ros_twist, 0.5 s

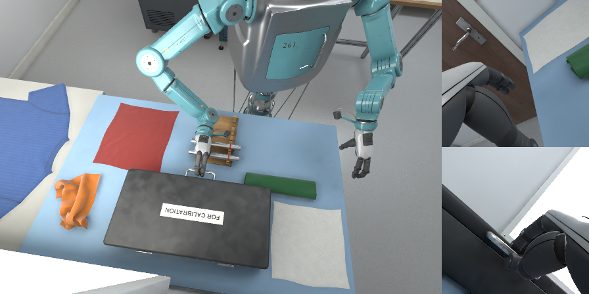R 408 -432 927, 75 -34 -57, 52 -24 82, 0, tips 15 43 123, 21 52 124, 4 51 123. L 512 98 946, 8 -1 -100, -99 14 -8, 96, tips 15 12 123, 21 -106 124, 4 -107 125. Base. Camera 700 -468 1683, -44 16 -89, 28 96 3

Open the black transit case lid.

right_twist: {linear: {x: 0.026, y: 0.048, z: 0.000}, angular: {x: 0.00, y: 0.00, z: 0.03}}
right_gripper: {position: 0.000}
right_thumb: {thumb_x: 0.000, thumb_y: 0.000, thumb_z: 0.000}
right_index: {index_x: 0.000, index_y: 0.000, index_z: 0.000}
right_middle: {middle_x: 0.000, middle_y: 0.000, middle_z: 0.000}
left_twist: {linear: {x: 0.000, y: 0.000, z: 0.000}, angular: {x: 0.00, y: 0.00, z: 0.00}}
left_gripper: {position: 0.096}
left_thumb: {thumb_x: 0.000, thumb_y: 0.000, thumb_z: 0.000}
left_index: {index_x: 0.000, index_y: 0.000, index_z: 0.000}
left_middle: {middle_x: 0.000, middle_y: 0.000, middle_z: 0.000}
cmd_vel: {linear: {x: -0.012, y: -0.032}, angular: {z: -0.028}}
